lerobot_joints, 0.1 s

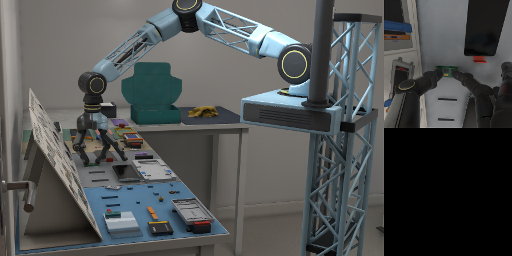R joints 7 68 49 90 -62 53 -164, 732 306 830, 1 0 -100, -65 -76 -1, 20, tips 0 -23 176, 30 114 165, 0 20 178, -30 114 165. Torso joints 570. Base. Camera -504 1652 1336, 50 -84 -21, -85 -52 3
{"j1.pos": 6.7, "j2.pos": 68.3, "j3.pos": 49.3, "j4.pos": 89.5, "j5.pos": -62.4, "j6.pos": 52.7, "j7.pos": -163.9, "grip.pos": 13, "thumb_x.pos": 0.0, "thumb_y.pos": -23.2, "thumb_z.pos": 176.3, "index_x.pos": 30.3, "index_y.pos": 114.3, "index_z.pos": 165.2, "middle_x.pos": 0.0, "middle_y.pos": 19.7, "middle_z.pos": 178.4, "ring_x.pos": -30.3, "ring_y.pos": 114.3, "ring_z.pos": 165.2, "t1.pos": 569.8, "forward.pos": 0.0, "left.pos": 0.0, "turn_left.pos": 0.0}

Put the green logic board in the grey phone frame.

{"j1.pos": 7.0, "j2.pos": 67.4, "j3.pos": 49.9, "j4.pos": 89.8, "j5.pos": -61.7, "j6.pos": 53.3, "j7.pos": -164.2, "grip.pos": 3, "thumb_x.pos": 0.0, "thumb_y.pos": -12.4, "thumb_z.pos": 172.9, "index_x.pos": 30.3, "index_y.pos": 106.3, "index_z.pos": 170.2, "middle_x.pos": 0.0, "middle_y.pos": 3.8, "middle_z.pos": 172.4, "ring_x.pos": -30.3, "ring_y.pos": 106.3, "ring_z.pos": 170.2, "t1.pos": 569.9, "forward.pos": 0.0, "left.pos": 0.0, "turn_left.pos": 0.0}
